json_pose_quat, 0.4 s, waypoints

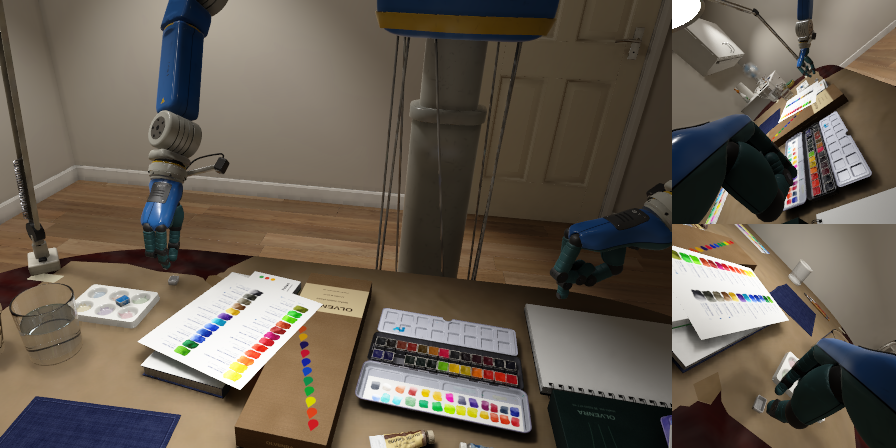R 372 -464 51, 0 0 -100, 100 3 0, 2, tips 15 34 124, 16 60 126, 6 43 74. L 458 168 141, 7 -25 -97, -26 93 -26, 0, tips 21 -44 80, 18 -48 125, 7 -44 75. Camera 1055 -31 506, -88 -17 -45, -20 98 3
{"right": {"position": [0.372, -0.464, 0.051], "rotation": [0.001, 0.696, 0.718, 0.000], "gripper": 0.002, "thumb": [0.015, 0.034, 0.124], "index": [0.016, 0.060, 0.126], "middle": [0.006, 0.043, 0.074]}, "left": {"position": [0.458, 0.168, 0.141], "rotation": [0.017, -0.133, 0.983, -0.129], "gripper": 0.000, "thumb": [0.021, -0.044, 0.080], "index": [0.018, -0.048, 0.125], "middle": [0.007, -0.044, 0.075]}}

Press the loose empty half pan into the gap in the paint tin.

{"right": {"position": [0.372, -0.463, 0.042], "rotation": [0.001, 0.696, 0.718, -0.001], "gripper": 0.003}, "left": {"thumb": [0.022, -0.045, 0.080], "index": [0.017, -0.048, 0.124], "middle": [0.006, -0.044, 0.075]}}
